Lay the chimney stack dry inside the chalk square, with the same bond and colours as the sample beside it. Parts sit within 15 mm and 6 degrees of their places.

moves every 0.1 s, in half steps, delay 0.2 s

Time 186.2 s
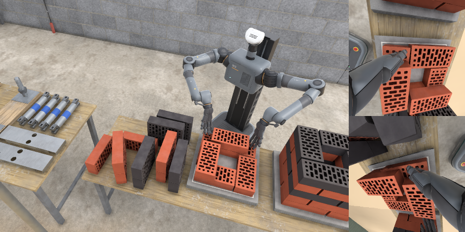C546 R574808518535512407493599510028t558603574i533642597m506653601r479637605e537766643 L636811497417529453469405495028t558397574i533357597m506347601r479361602e739743556

R481502506494504499500r501488507 L508506500496510501500r502519511
R487488505 L497500505493518497500r502510505
R495476503r498516490 L488492509491526496500r501502501
R498472500r498522484 L482490512490530494500r500497498
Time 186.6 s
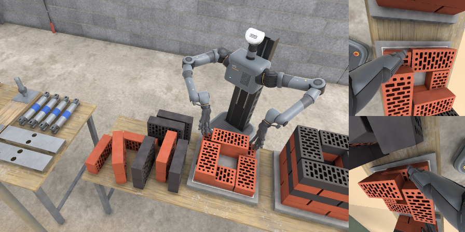C546 R570808519533510406492599508028t558603574i533642597m506653601r481616619e536767646 L639813498414531460466406501028t558397574i533357597m506347601r481382618e740743558

R500472500500500500500r498520485 L481490515490532492500r500495497
R500470500r499511490e500480498 L481492517490534492500r500493496
R498470500r499508492e498476498 L484492518490534492500r500492495
R500470502e498484502 L488494519490534492500r500492495
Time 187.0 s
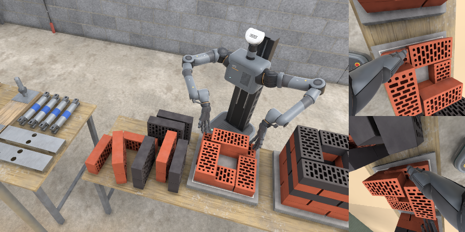C546 R570802519533510406492599507028t558603574i533642597m506653601r479639603e535764646 L635812501408534480462409518029t558397574i533357597m506347601r480376614e740743557

R500470502 L490496519490534490500r499490492
R500472500 L491498516490532490500r499489491
R500474500 L491498516490530492500r499491492
R500480500 L487498515493522495500r499491491
